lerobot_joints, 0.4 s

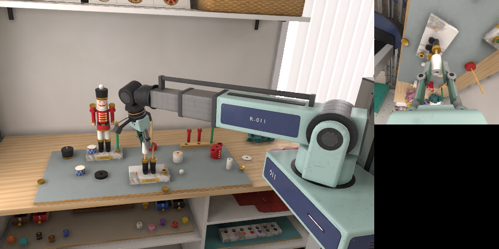R joints 43 86 99 95 -15 -91 107, 475 -478 166, -23 -14 -96, 50 -87 1, 23. Torso joints 698. Base. Camera 585 594 705, -23 -89 -38, -97 23 6
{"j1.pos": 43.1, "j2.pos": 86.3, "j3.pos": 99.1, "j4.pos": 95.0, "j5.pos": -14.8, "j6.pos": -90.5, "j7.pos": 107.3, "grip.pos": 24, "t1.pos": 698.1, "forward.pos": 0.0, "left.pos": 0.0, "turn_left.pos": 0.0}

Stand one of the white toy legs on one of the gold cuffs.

{"j1.pos": 43.2, "j2.pos": 83.8, "j3.pos": 100.1, "j4.pos": 96.2, "j5.pos": -14.8, "j6.pos": -88.0, "j7.pos": 108.0, "grip.pos": 0, "t1.pos": 698.2, "forward.pos": 0.0, "left.pos": 0.0, "turn_left.pos": 0.0}
